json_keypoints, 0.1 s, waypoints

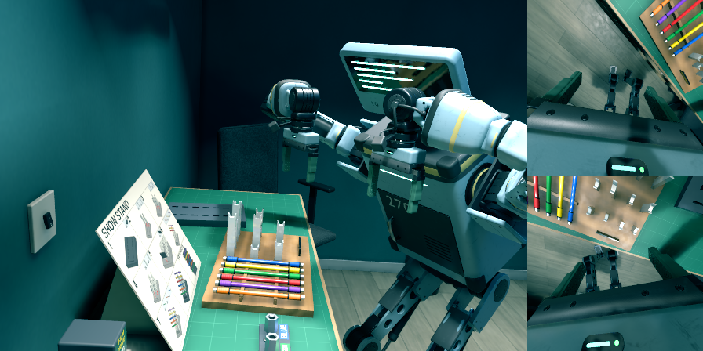R 381 -204 250, 0 0 -100, 0 -100 0, 110. L 398 169 290, 0 0 -100, 0 -100 0, 110. Base. Camera 1175 856 601, -52 -81 -27, -85 52 6
{"right": {"points": [381.0, -204.0, 370.0, 381.0, -139.1, 250.0, 381.0, -269.1, 250.0]}, "left": {"points": [398.0, 168.8, 409.5, 398.1, 103.7, 289.6, 397.9, 233.7, 289.5]}, "base": [0.0, 0.0, 0.000]}

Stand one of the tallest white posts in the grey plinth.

{"right": {"points": [390.8, -214.2, 372.0, 390.9, -169.2, 252.0, 390.9, -259.2, 252.0]}, "left": {"points": [398.1, 169.0, 409.4, 398.2, 103.9, 289.5, 398.0, 233.9, 289.4]}, "base": [-0.3, -0.4, 0.001]}
